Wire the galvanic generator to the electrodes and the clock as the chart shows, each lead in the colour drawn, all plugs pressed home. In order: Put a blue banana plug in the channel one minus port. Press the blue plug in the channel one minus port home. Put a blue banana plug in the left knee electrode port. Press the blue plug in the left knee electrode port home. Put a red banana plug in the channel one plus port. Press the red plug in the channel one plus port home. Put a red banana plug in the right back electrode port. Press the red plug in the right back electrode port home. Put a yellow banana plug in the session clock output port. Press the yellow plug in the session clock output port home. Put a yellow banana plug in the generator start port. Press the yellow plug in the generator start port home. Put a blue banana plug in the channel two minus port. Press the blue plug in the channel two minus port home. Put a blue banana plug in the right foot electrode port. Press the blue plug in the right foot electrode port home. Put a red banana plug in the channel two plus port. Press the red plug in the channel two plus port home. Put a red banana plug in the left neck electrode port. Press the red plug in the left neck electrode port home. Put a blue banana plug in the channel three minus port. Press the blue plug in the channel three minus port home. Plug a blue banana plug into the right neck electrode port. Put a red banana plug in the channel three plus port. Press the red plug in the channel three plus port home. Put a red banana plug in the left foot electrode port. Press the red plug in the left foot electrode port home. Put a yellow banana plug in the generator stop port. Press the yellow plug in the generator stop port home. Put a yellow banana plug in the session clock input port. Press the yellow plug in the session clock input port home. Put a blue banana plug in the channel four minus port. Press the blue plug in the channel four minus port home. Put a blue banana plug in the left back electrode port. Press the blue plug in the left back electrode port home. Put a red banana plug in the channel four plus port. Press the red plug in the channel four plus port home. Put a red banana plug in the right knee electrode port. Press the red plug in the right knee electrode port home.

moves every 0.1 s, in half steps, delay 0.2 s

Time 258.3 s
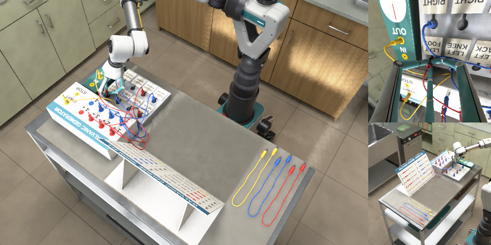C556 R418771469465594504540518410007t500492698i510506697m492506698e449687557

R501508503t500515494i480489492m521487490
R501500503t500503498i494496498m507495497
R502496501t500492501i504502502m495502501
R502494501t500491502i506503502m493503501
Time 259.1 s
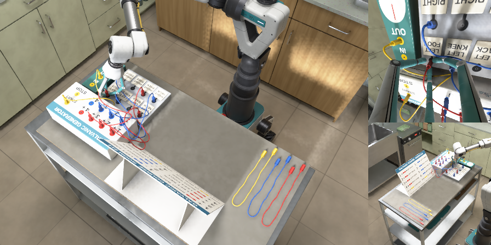C556 R418771470466594504540518410021t500482700i515508699m485508699e449687558

R498468499497504475500t500501500
R500480500496504477500i499499500
R500492500498502484500
hold
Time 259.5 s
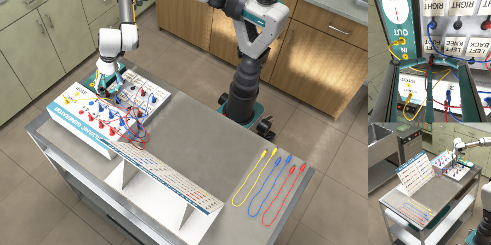C556 R418766469481598502540509409023t500482700i515509699m485509700e449686558

hold
hold
R504496501500500500500
hold
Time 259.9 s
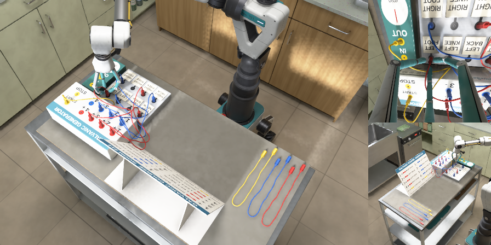C556 R418766469486599501540507409022t500483700i515508700m485509700e449686558

hold
R503498499
R503498499
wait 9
Rt500503500i498499500m503498500
Rt500503499i497498499m503498499
R503498499t500507498i492495497m509495497
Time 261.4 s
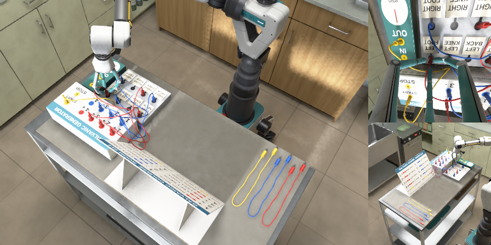C556 R418766469486599501540507409022t500483700i515508700m485509700e449686558

Rt500503500i498499500m502498500
Rt500502499i497499499m504498499
Rt500499501i502501502m498501501
Rt500502500i498499500m503498499
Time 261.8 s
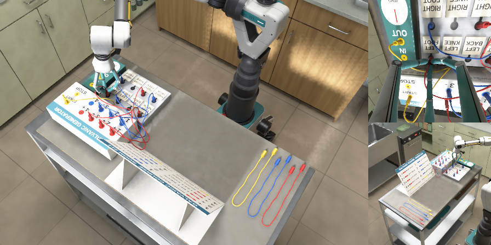C556 R418766469486599501540507409008t500489698i509505698m491505698e449686558

Rt500499501i501501501m499500501
Rt500504501i497498501m502498501
Ri497498501m502499501
Rt500505500i496497500m504498500
Rt500501500i499499500m505498500
Rt500505498i494496498m505497498
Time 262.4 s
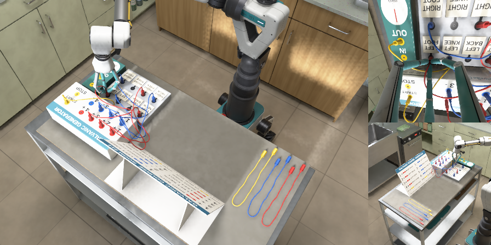C556 R418766469486599501540507409005t500491700i508505700m492504700e449686558

Rt500509497i489494496m510494496
R504500501t500507498i492495497m507496497
R504508501
R504520501
R502530501t500507498i491495497m508496497e498508495
R502540501t500508497i491495497m509495496
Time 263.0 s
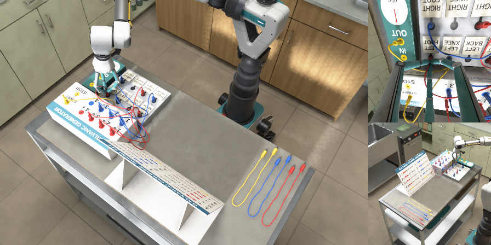C556 R418766469486599501540506409003t500493700i507504700m493504700e449686558

R499538502t500509497i491494497m510495496
hold
hold
R499518502
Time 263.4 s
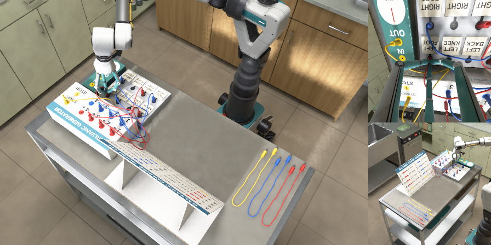C556 R419768469486599500540506409002t500492700i505503698m493503699e449687558

R499508504t500506497i495498499m506498497
R499502504t500498499i503502501m499502499
R501498503t500492499i508505501m493505500
R501496503t500491501i510505502m492505501
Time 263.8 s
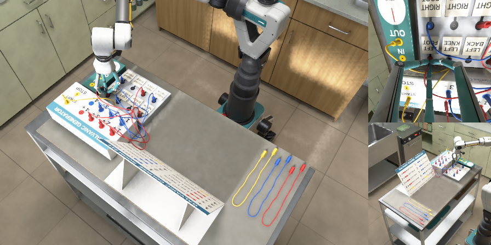C556 R418767469486599501540506409003t500492699i506504698m492504699e449687558

R504490501t500493501i510505502m493505501
R504468501i504502501m495503501
R506446500500500500500i500501500
R504420500501498498500i499500500
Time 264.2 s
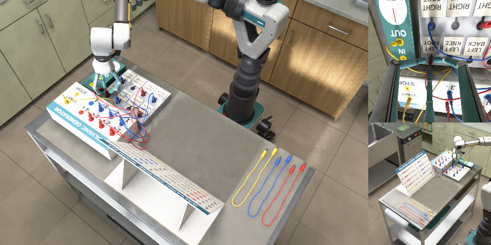C556 R418767469487599501540507409023t500482700i516509700m485509699e449687558

R508402497503492497500t500501500e513464490
R516388491507482494500e517454474
R533382483510470491500m501500500
R557392471511464489500m502499500
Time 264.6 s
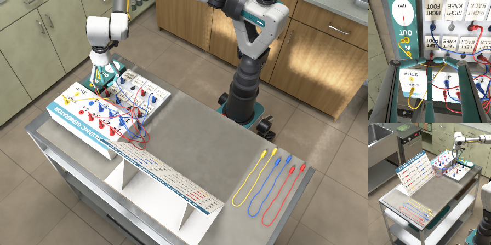C556 R418754469488599502542507410024t500483700i515509700m483510700e450683558

R578414460511462487500
R597442450511462487500e520474439
R608466444510460487500e521478437
R614484442510460487500e520484433
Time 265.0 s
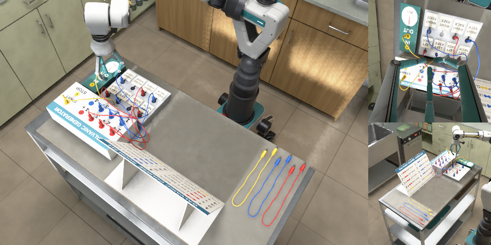C556 R428736464493600505561508421023t500483700i515509700m485509700e454675551

R615492443508460486500e520490435
R615496443509462484500e518500432
R616498441507462483500e521502431
R616500441507462483500e524504430
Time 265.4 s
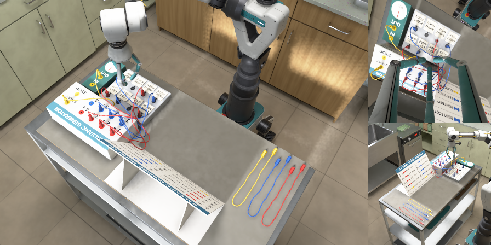C556 R448733454499599510579507439022t500483700i515509700m485509700e458671540

R616498441505462483500e527504427
R618498441505462483500e531504426
R615498443503462482500
R615498443503462482500
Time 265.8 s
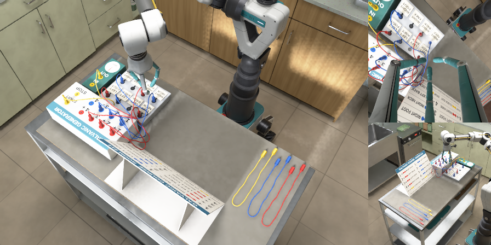C556 R468733444506599515591500459022t500483700i515509700m485509700e462670527

R610500445502464484500
R599500451501470486500e537512435
R583498460500478489500e533506449
R555498476
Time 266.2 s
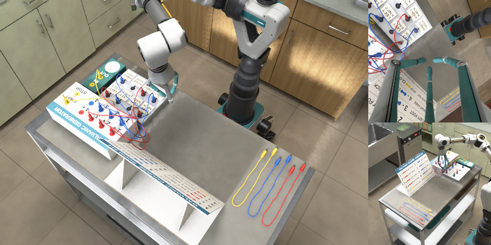C556 R488733434513597519598491480022t500483700i515509700m485509700e468672513

R528496490
hold
R502498501
hold
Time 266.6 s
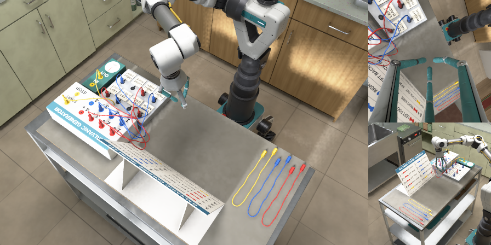C556 R497733430515597520598488487022t500483700i515509700m485509700e473672506

B500499501
B500499508
B500500520
B500501535
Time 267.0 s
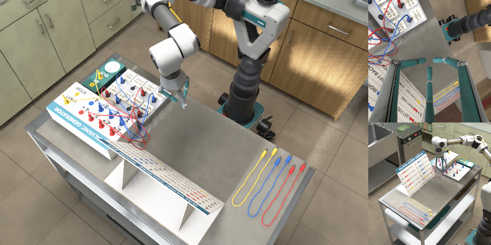C556 R497733430515597520598487488022t500483700i515509700m485509700e473672506

B500500549
B500500561
B500500569
B500500574
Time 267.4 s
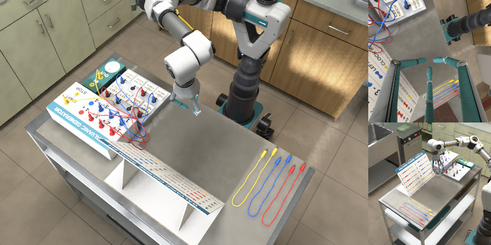C556 R509733421513597522599487499022t500483700i515509700m485509700e476672496

B500500576
B500500573
B500500567
B500500558
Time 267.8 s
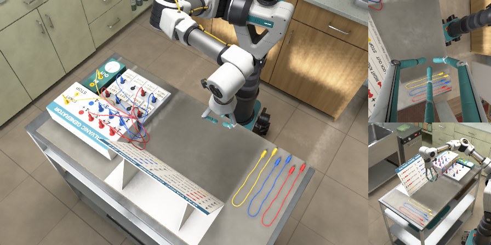C556 R536733407508597524597487520022t500483700i515509700m485509700e487672474

B500500547
B500500533
B500500518
hold
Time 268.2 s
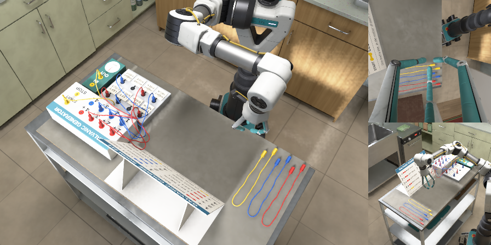C556 R557733400504597525593488535022t500483700i515509700m485509700e499672458

hold
hold
hold
hold
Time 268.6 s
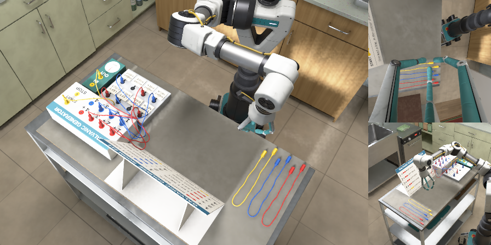C556 R559733400503597525592487537022t500483700i515509700m485509700e501672455

R517512500500506500500
R532528502500512500500
R549548500500520500500
R561560498499524502500
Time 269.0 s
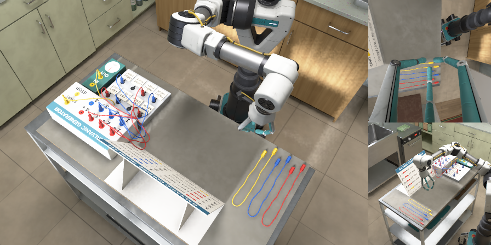C556 R560734400504597525593487535022t500483700i515509700m485509700e501672455

R567576499500530500500e523524479
R570588498498534499500
R563598499498536499500
R551606501500536500500e508544480
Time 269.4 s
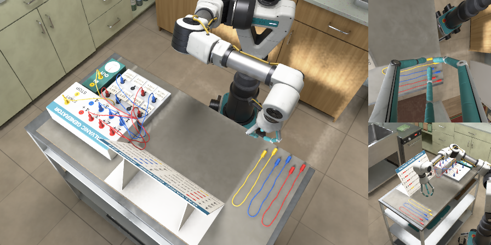C556 R570746399507597524597488520022t500483700i515509700m485509700e504676452

R536608501501534498500e500542483
R523608501501532498500
R513596501501526498500
R506582502501520498500
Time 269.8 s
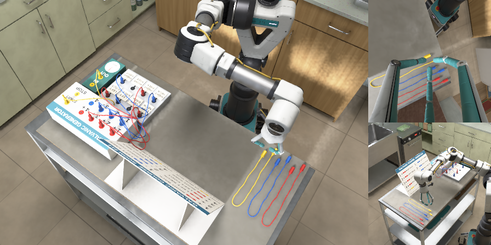C556 R579765399512597522599488499022t500483700i515509700m485509700e507682448

R504552501500512500500
hold
hold
hold
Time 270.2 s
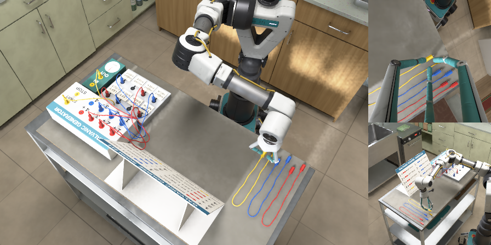C556 R580778399515596522598487488022t500483700i515509700m485509700e505689447

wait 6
R504498501
hold
hold
R499510508500502500500
R495522513500504500500e485504505
R493526512
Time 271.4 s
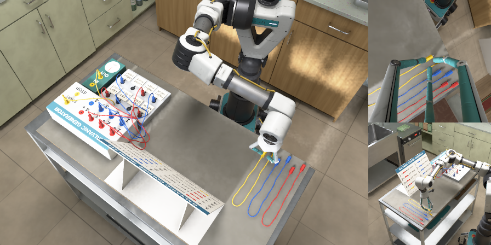C556 R580778399515597521598487488022t500483700i515509700m485509700e505689447

R497520507
R506512507
R509508510
hold
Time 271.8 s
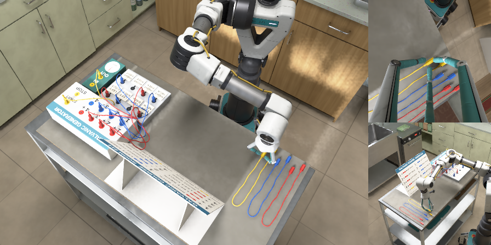C556 R579782400516597521598487486022t500483700i515509700m485509700e503690447

R506504507
hold
Rt500504500m503498500
Rt500506500m505497500
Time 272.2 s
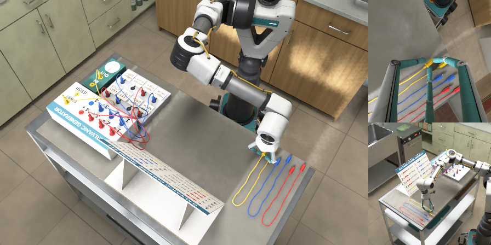C556 R580783401516596521598487486022t500483700i515509699m485509700e503690447

Rt500506500m505497500
Rt500506500m505497500
Rt500503499i499499500m503498499
Rt500503498i497498499m505497497
hold
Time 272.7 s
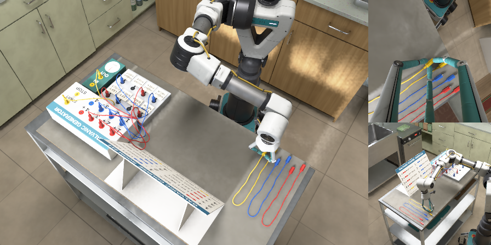C556 R580783401516596521598487486015t500489701i515509699m489507701e503690447

Rm504497498
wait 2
R501480503t500509497i491495498m511494496
R499460504497500501500t500514495i484491495m517490493
R486432507495498502500t500515495i483490494m518489492e483460517
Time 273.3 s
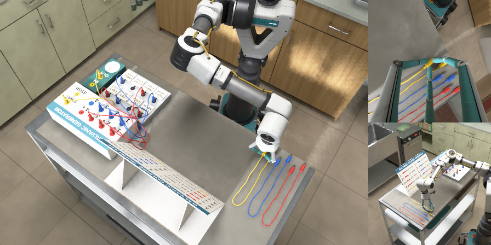C556 R580783401516596521598487486015t500488699i514508698m489506700e503690447

R471416512492496503500t500515495i482490493m519488492e471448529
R446404522490496503500t500515494i481489492m520487491e449442542
R422406529490494504500t500516494i480488491m521487490e428446555
R402414536488494504500e413452567
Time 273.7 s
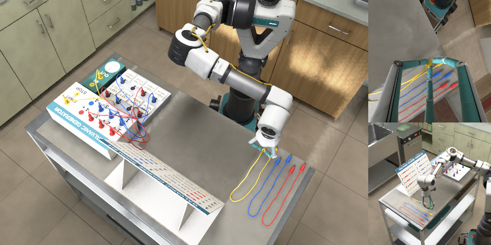C556 R578774402515597519598488487011t500491699i513508699m491506699e501684450

R392422539488492504500e410458574
R389430542490492504500
R387432541490492504500
R387434541489494506500t500516494i479487490m522485490e417482585
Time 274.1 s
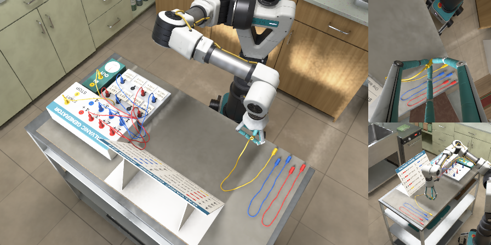C556 R562759407512599512599489492011t500491698i513508699m491506699e487675461

R386434543489494506500t500515494i480487491m520486490e421484589
R386434543489494506500m520486491e427488592
R385438540489492506500e430500590
R382444541491492507500e431510591
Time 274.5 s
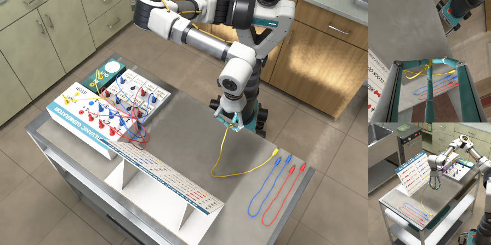C556 R541747413510599505599491496011t500491698i513508699m491506699e471671477

R380452543491492507500e434516594
R376460546491494507500t500516494i478487490m521486490e436526597
R375470545489494506500t500515495i480488491m520487491e437538598
R372482546489494506500e441546599
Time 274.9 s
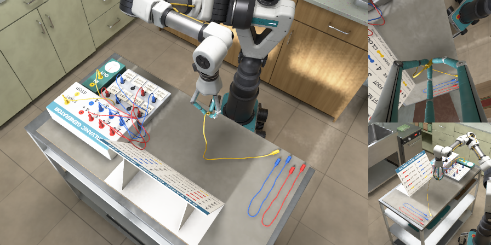C556 R517737421506600498600494502010t500491698i513508699m491506699e456672498

R372490546489494506500i480487491e446554599
R372494546490494509500e453556596
R372496546490492509500e458564595
R372498546490492509500e465566594
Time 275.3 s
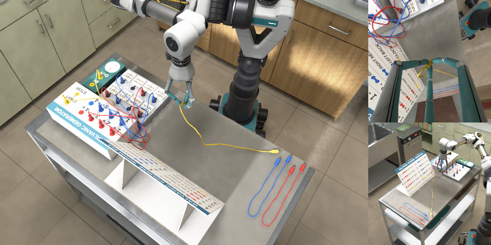C556 R497734428504600492600497506011t500491699i513508699m491506699e448678511

R372498546488492508500e471566594
R372498546488494508500
R372498546490494509500
R372498546490494509500
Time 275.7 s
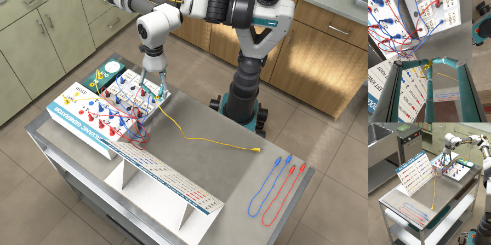C556 R473734435500599485599501510011t500491699i513508699m491506699e442689528

R372498546490494509500
R371498548488494508500
R371498548490494509500i479488490m519486491
R371498548490494509500
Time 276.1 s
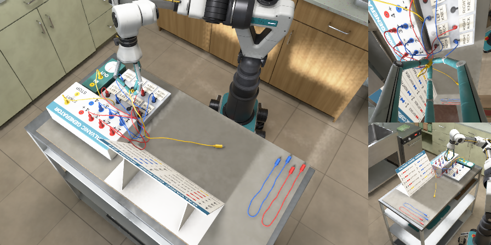C556 R447734443497597477599507515011t500491699i513508699m491506699e439703544

R372496546490494509500
R372498546488494508500
R372498546488494508500
R372506546490494509500t500516494i478486489m521486490
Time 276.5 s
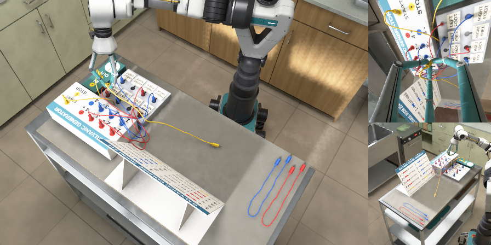C556 R427734450494596472598511518011t500491699i512508698m491506699e440709550

R376518546489494511500t500515495i479487490m520487491
R389546540490496509500t500517493i476485488m523485489
R409570533490496509500t500516494i478486489m521486490
R442584522t500515495i479487490m520487491
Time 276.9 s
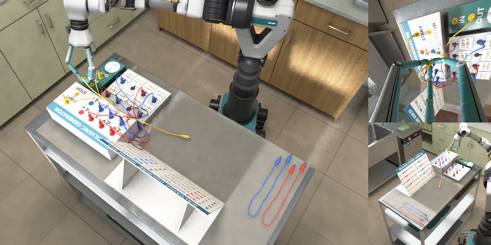C556 R404735457492593465596516521010t500491699i512508698m491506699e441713556

R471582512
R493554506
R501526503
R504504501
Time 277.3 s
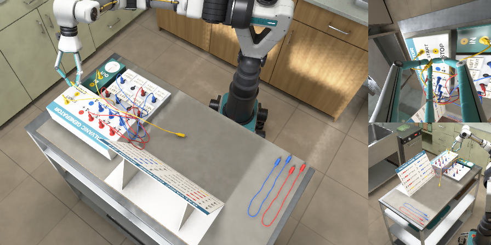C556 R390750461489592461595520522011t500491699i512508698m491506699e443719563

Re500518489
hold
hold
hold
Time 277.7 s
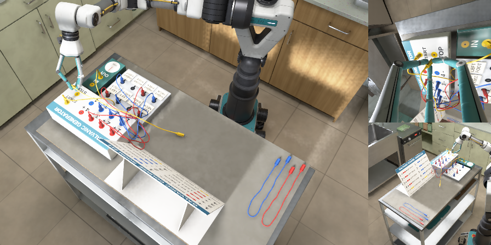C556 R390752461489591461595521522011t500491699i512508698m491506699e443721563

hold
hold
hold
hold
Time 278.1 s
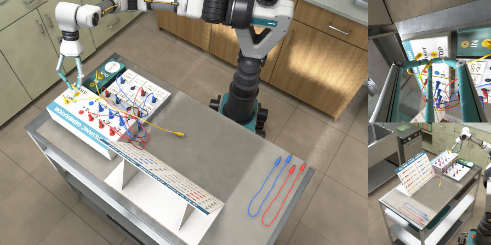C556 R390752461489591461595521522011t500491699i512508698m491506699e443721563

hold
hold
hold
R504494501
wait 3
R502500505488502502500
R501504509477504504500
R501508513469504507500
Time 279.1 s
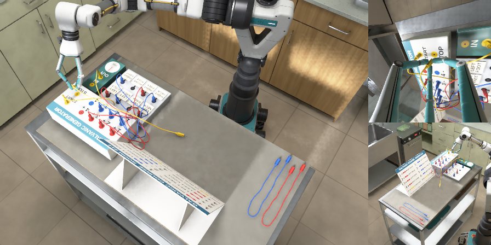C556 R390752461489591461595521522011t500491699i512508698m491506699e443721563

R501508513467504508500e532564556
R502508512467504508500e535566553
R502508512467506506500e535564546
R503510508477504504500
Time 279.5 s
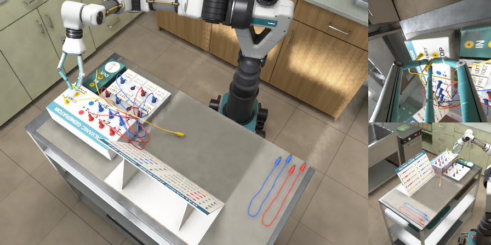C556 R390753462484583446595528515010t500491699i512507698m491506699e448732573

R502510505
R502508501
R502508501
R504506501
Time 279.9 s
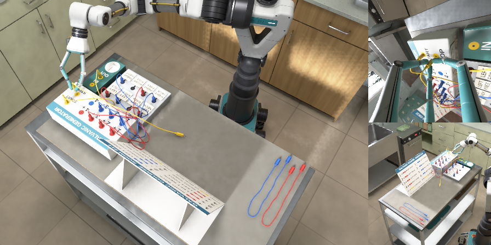C556 R389754462481575437594532509010t500491699i512507698m491506699e452738577

R504506501t500514495i478486489m519487492
R504510501
R504514501
R504512501
